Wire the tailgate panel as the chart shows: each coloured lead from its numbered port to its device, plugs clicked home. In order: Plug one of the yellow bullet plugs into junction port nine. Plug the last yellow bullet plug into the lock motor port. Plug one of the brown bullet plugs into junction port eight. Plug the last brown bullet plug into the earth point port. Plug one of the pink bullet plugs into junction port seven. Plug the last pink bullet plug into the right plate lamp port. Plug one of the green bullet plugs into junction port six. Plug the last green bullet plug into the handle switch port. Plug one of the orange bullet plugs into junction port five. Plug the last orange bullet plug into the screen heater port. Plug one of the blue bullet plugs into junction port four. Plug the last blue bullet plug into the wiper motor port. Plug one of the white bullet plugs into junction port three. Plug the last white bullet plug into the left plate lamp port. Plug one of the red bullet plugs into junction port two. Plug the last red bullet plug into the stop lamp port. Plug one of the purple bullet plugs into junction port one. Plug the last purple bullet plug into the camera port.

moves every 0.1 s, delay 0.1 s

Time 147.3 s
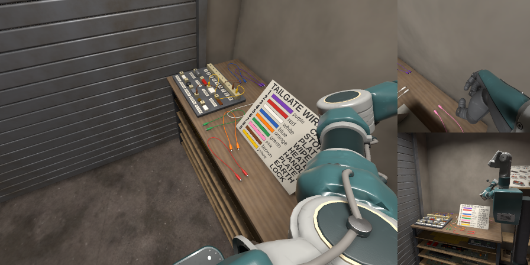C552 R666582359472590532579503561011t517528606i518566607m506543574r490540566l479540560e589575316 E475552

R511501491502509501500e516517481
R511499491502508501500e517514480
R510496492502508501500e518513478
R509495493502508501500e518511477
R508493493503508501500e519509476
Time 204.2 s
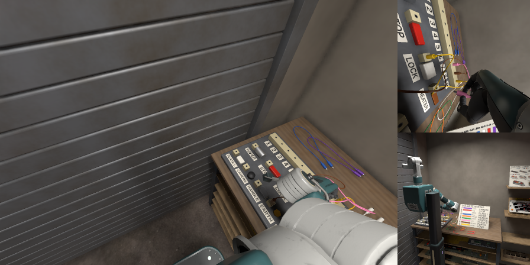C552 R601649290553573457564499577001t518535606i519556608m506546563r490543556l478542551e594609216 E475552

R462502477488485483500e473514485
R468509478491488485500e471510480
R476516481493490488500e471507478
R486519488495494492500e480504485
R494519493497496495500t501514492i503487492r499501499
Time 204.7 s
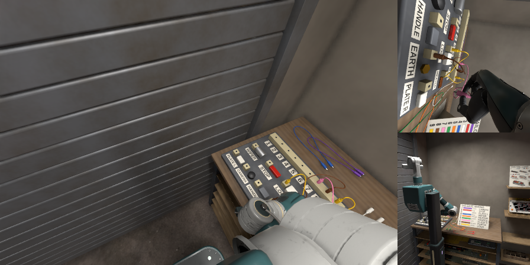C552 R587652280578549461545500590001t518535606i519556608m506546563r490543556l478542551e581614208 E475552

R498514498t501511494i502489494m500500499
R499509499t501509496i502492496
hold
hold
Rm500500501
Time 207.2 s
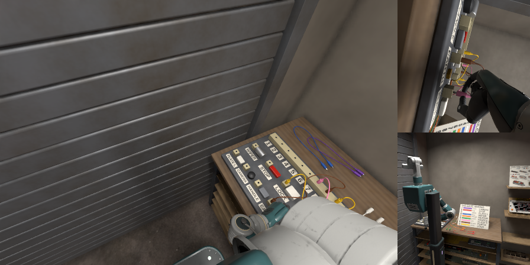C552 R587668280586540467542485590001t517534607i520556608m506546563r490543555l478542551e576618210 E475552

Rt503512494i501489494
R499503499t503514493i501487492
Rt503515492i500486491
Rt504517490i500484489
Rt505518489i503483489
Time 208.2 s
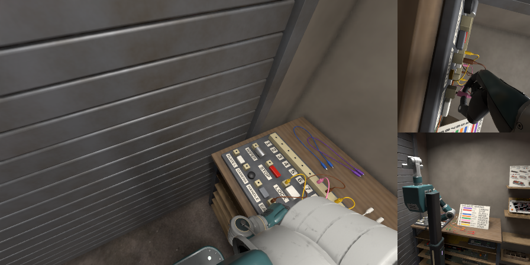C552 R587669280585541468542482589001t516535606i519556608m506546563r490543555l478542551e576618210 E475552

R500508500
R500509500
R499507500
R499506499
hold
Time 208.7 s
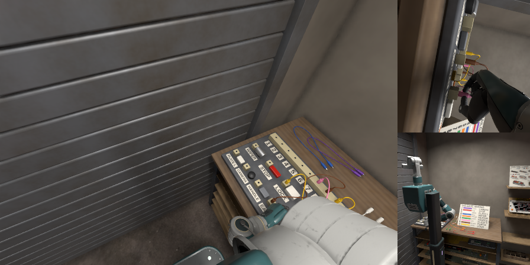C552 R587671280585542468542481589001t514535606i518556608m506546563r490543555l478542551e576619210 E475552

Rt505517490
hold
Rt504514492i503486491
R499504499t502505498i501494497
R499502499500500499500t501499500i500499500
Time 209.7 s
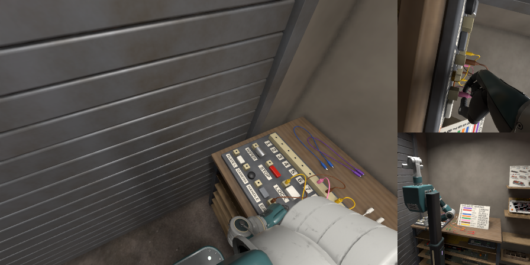C552 R587670280585541469542481589007t514531606i518561608m506545563r490543556l478542551e576619210 E475552

R496491501t502497500i499506499m500498507l500499503
R494484503t503499500i500502500m500498508r500498506l501499504
R492476506500499501500m500500506r500500504
R491467513501496505500m500500504r500500502l501498504
R492460522502493510500r500500502
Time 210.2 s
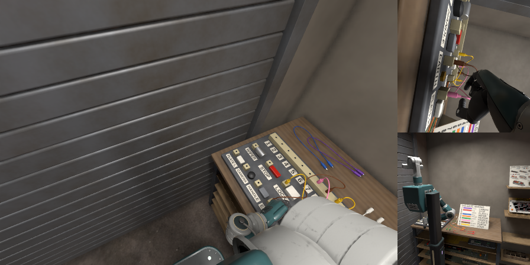C552 R584660282585544471540482590012t517528606i518566608m506544573r490541562l478540556e577617209 E475552

R496454530503490516500r500500502l501499503e515490498
R501452533504488520500e516487496
R501465523503490515500r500500502e512489497
hold
R498498501
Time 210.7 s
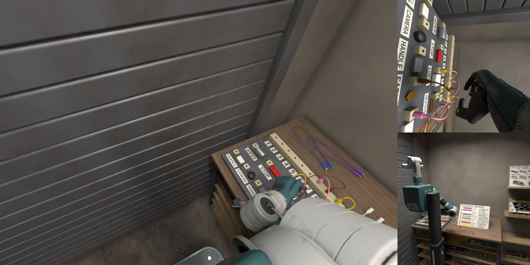C552 R583643295575565485531487594012t517528606i518566608m506543574r490541565l479539559e582613208 E475552

hold
hold
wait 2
R499501500
hold
hold
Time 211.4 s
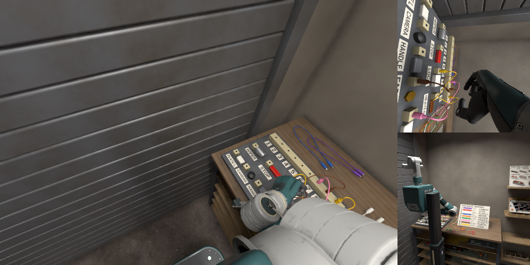C552 R583644295575565485531487594012t517528606i518566608m506543574r490541566l479539559e583613208 E475552

hold
B499500500
B495501500
B488501500
B481502500
B475503500
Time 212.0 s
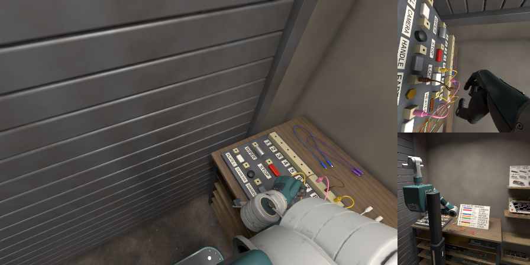C552 R584644294575564485531487594012t517528606i518566608m506543574r490541566l479539559e583613207 E475552

B469504500
B463505500
B458505500
B454506500
B450506501
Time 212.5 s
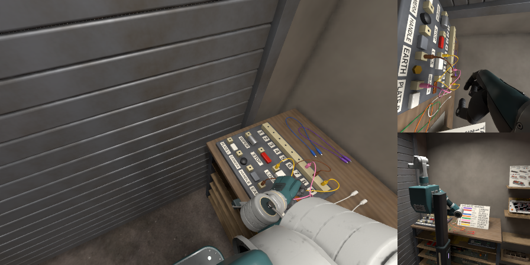C552 R583644295575564485531487594012t517528606i518566608m506543574r490541566l479539559e583613208 E475552

B446507501
B442507500
B440508500
B439508500
B438508501
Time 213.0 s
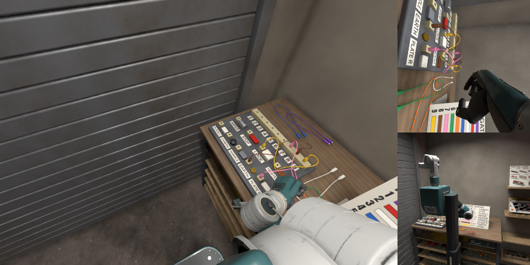C552 R583644295575565485531487594012t517528606i518566608m506543574r490541566l479539559e583613208 E475552

B437507500
B438507500
B439507500
B441508501
B443507500
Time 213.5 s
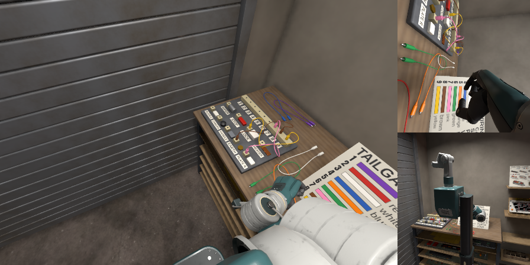C552 R583644295575565485531487594012t517528606i518566608m506543574r490541566l479539559e582613208 E475552

B447507500
B451506500
B455506501
B460505500
B465504500
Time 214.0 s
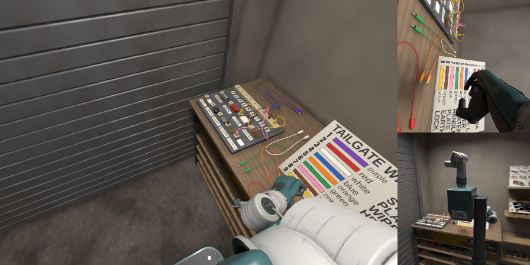C552 R583644295575565485531486594012t517528606i518566608m506543574r490541566l479539559e582613209 E475552

B471503500
B478503500
B484502500
B491501500
hold
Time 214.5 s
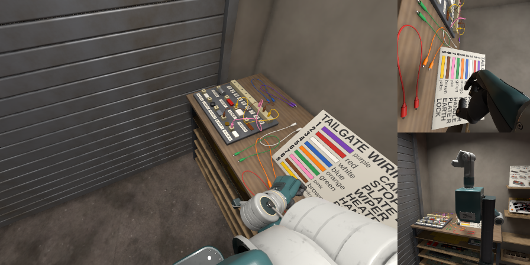C552 R583644295575565485531486594012t517528606i518566608m506543574r490541566l479539559e583613209 E475552

hold
hold
hold
hold
R497500508500497503500
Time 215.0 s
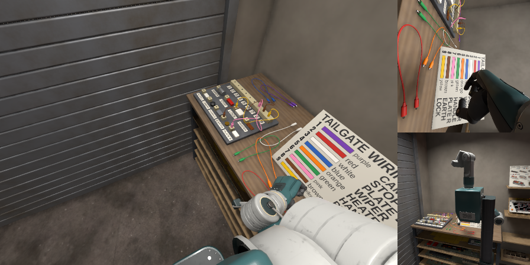C552 R583644295575565485531487594012t517528606i518566608m506543574r490541566l479539559e583613208 E475552

R495501518501495507500
R494501531501493510500
R494502540501491512500e513507527
R494502550500489514500e517508536
R494502554500487517500e518505539
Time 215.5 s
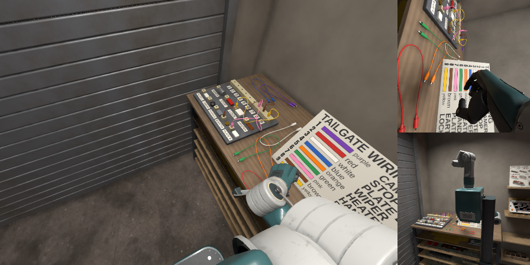C552 R581645312564577495520491598012t517528606i518566608m506543574r490541566l479539559e588616220 E475552

R491502551500486519500e518501535
R488503542499486521500
R484503533497485522500
R481504527496484523500
R480506529496484524500
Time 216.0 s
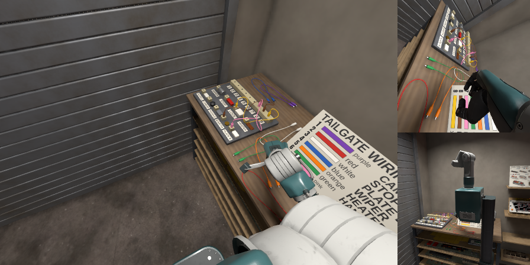C552 R572648334527596503494499600012t517528606i518566608m506543574r490541566l479539559e596615234 E475552

R482510532495485524500
R486521533495485524500
R490534530495486525500
R493541526495487524500
R495542523495488521500
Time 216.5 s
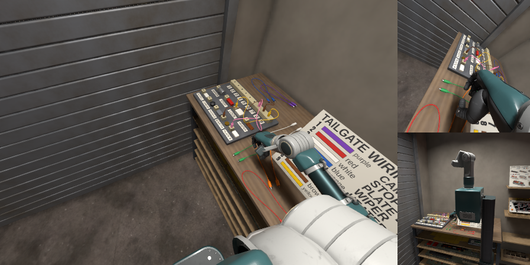C552 R565661348489599496471501596012t517528606i518566608m506543574r490541566l479539559e602611249 E475552

R497539520495490518500
R498534517495492515500
R497526512496494511500
R497518508497495508500
R498511504498497505500
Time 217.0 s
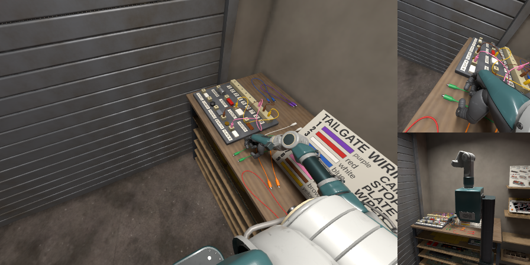C552 R563676356467593485458500591012t517528606i518566608m506543574r490541566l479539559e598614263 E475552

R499506501
R499503499
R499501499500500500500
R499499499
hold
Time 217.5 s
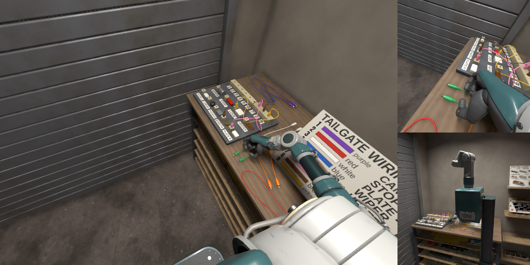C552 R563678357465592483457500590012t517528606i518566608m506543574r490541566l479539559e597615265 E475552

hold
hold
R500499498
R500498498
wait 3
R499504497
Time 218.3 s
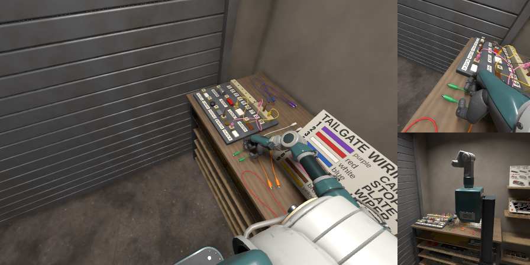C552 R563678357465592484457500590012t517528606i518566608m506543574r490541566l479539559e597615265 E475552

R499509495
R498515493500499500500
R497516492499499501500
R494516491498500503500
R492513491497500505500
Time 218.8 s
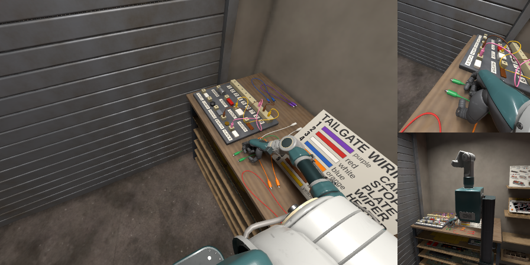C552 R562685354463591482456500590012t517528606i518566608m506543574r490541566l479539559e595617264 E475552

R489509491496500508500
R489504492496500509500
R491502495497500507500
R494502496498500504500
hold
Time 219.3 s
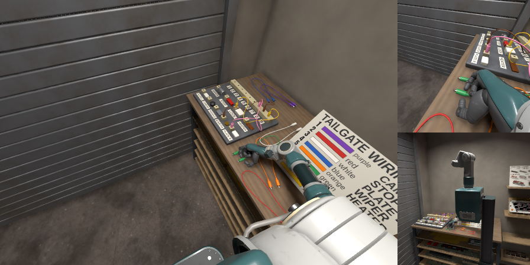C552 R557687351453585477456500590012t517528606i518566608m506543574r490541566l479539559e591620264 E475552

hold
hold
hold
hold
Rt500500501
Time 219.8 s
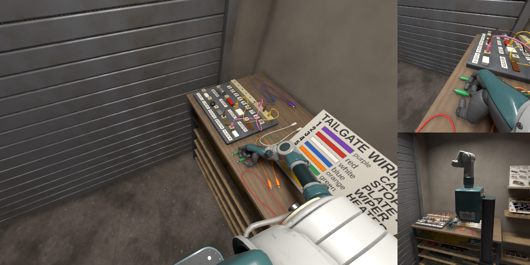C552 R557688351452585477456500590011t517528606i518566608m506543574r490541566l479539559e591620264 E475552

Rt500504500i500495500
R499500499
R498500499t500504500i501495500
Ri501495500
Ri501495500
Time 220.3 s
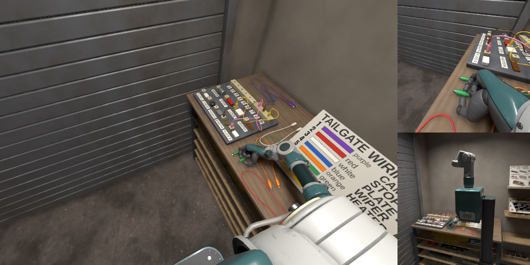C552 R557688351452585476456500590003t518533606i519559608m506543574r490541566l479539559e591620264 E475552

Rt499502500i500495500
Rt500501499i500497498
Rt501509496i502491495m500500498r500500498l500501498
Rt502516492i503485491m500500497r500500497l500500497
Rt501513494i502488493m500500497
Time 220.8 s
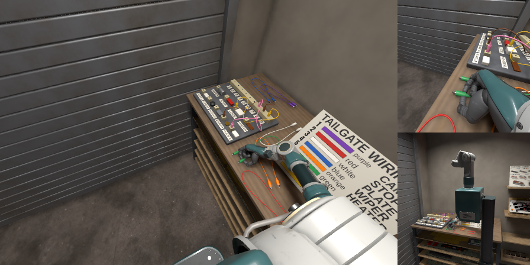C552 R557688350452585476456500590001t518534606i520556607m506543572r490541564l479539558e591620264 E475552

Rt501508496i501492496m500500497r500500497l501501497
Rm500500497r500500497l501501498
R499500498m500500497l501501498
Rm500500497r500501497l500500498
hold
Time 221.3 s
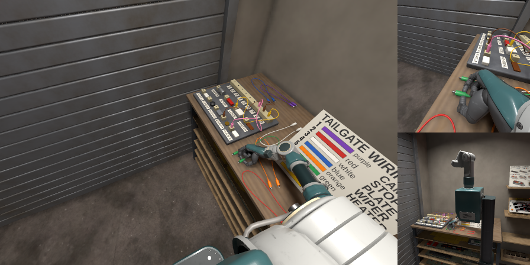C552 R557688350452585477456500590001t518534606i520556607m506543567r490541560l479540554e591620264 E475552

Rt500508496i500492496m500500497r500501497l500500498
hold
R499500499
R499500499t501509495i502491495m500501498r500501498l500501499
R499495499t501512494i502488494
